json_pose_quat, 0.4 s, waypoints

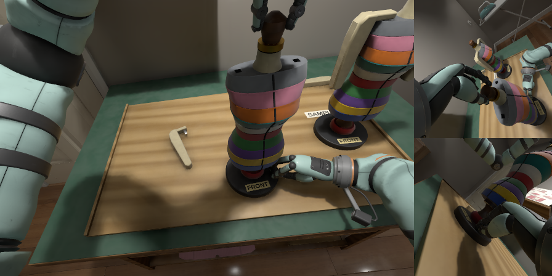R 496 -22 32, 5 65 -76, 4 75 66, 0, tips 10 42 102, 18 40 105, 2 45 107. L 497 32 361, 2 -1 -100, -77 64 -2, 5, tips 0 -25 105, 25 -50 106, 5 -36 61. Base. Head 18 31. Camera 240 27 443, 60 27 -75, 30 -95 -10
{"right": {"position": [0.496, -0.022, 0.032], "rotation": [0.015, 0.027, 0.936, 0.350], "gripper": 0.000, "thumb": [0.010, 0.042, 0.102], "index": [0.018, 0.040, 0.105], "middle": [0.002, 0.045, 0.107]}, "left": {"position": [0.497, 0.032, 0.361], "rotation": [0.005, -0.422, 0.907, -0.009], "gripper": 0.005, "thumb": [0.000, -0.025, 0.105], "index": [0.025, -0.050, 0.106], "middle": [0.005, -0.036, 0.061]}, "base": [0.000, 0.000, 0.000], "head": [0.316, 0.549]}

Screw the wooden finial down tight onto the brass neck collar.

{"right": {"position": [0.496, -0.020, 0.019], "rotation": [0.009, 0.027, 0.939, 0.342], "thumb": [0.014, 0.041, 0.103], "index": [0.017, 0.034, 0.102], "middle": [0.003, 0.037, 0.104]}, "left": {"position": [0.500, 0.032, 0.359], "rotation": [0.004, -0.422, 0.907, -0.009], "gripper": 0.010, "thumb": [-0.001, -0.022, 0.104], "index": [0.027, -0.057, 0.106]}, "head": [0.314, 0.549]}
